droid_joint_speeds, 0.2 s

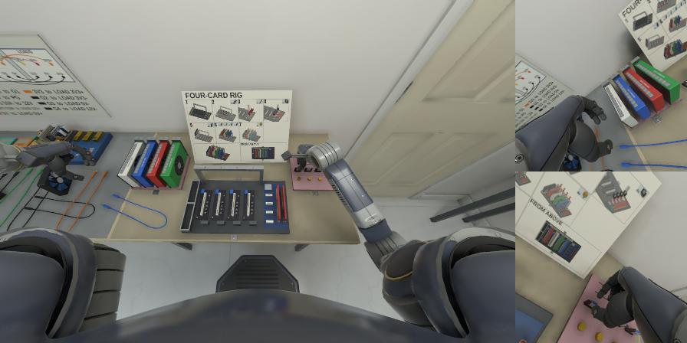R joints 52 32 -74 102 13 -77 31, 507 -173 66, -1 0 -100, 100 -1 -1, 6, tips 15 31 125, 16 62 125, 6 44 75, -10 40 66, -21 39 59. L joints 103 71 -72 92 81 -73 -17, 391 531 208, 0 0 -100, -100 0 0, 37, tips 15 -21 124, 24 -73 125, 7 -73 125, -10 -40 66, -22 -39 60. Torso joints 619. Base. Head 0 57. Camera 102 1 647, 54 0 -84, 0 -100 0

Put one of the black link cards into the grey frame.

[0.03, -0.04, -0.03, -0.03, -0.05, 0.07, -0.02, 0.93, 0.000, 0.000, 0.000, 0.000, 0.000, 0.000, 0.000, 0.000, 0.000, 0.000, 0.000, 0.000, 0.000, 0.000, 0.000, 0.00, 0.00, 0.00, 0.00, 0.00, 0.00, 0.00, 0.62, 0.000, 0.000, 0.000, 0.000, 0.000, 0.000, 0.000, 0.000, 0.000, 0.000, 0.000, 0.000, 0.000, 0.000, 0.000, 0.000, 0.000, 0.000, 0.00, 0.00, 0.00]
